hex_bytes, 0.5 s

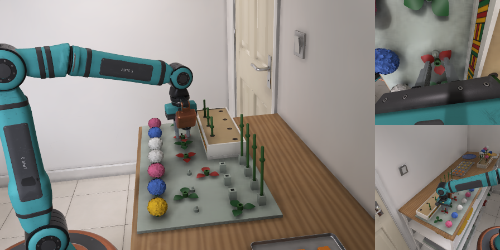R -55 564 1256, 0 100 0, 97 0 23, 30. Camera 595, -3 39 92, 100 7 0

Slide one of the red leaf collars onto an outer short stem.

8007FF7DD800800800E50
